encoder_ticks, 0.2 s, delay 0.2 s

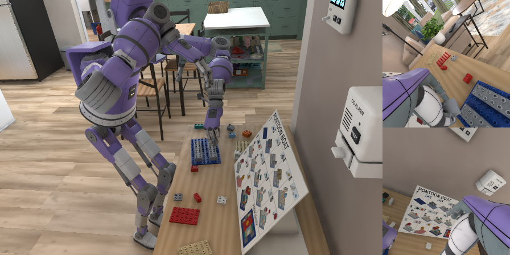R joints 121 49 -56 126 -103 108 -112, 444 -152 420, 0 0 -100, 100 0 0, 96, tips 15 -12 123, 21 106 124, 4 106 125, -13 107 122. L joints 105 34 -102 108 69 -38 -6, 452 -23 101, 15 2 -99, -12 99 0, 15, tips 15 -26 124, 16 -67 125, 7 -45 63, -10 -43 56. Torso joints 416. Base. Camera 840 -904 761, -41 74 -52, 89 45 -7
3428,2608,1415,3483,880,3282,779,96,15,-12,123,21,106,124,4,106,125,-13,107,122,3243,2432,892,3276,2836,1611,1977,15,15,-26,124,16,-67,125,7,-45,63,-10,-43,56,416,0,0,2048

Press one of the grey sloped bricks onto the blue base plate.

3425,2614,1416,3484,879,3278,775,96,15,-12,123,21,106,124,4,106,125,-13,107,122,3244,2428,893,3273,2836,1609,1978,0,17,-43,120,18,-50,120,7,-45,62,-10,-43,56,416,-11,24,2091
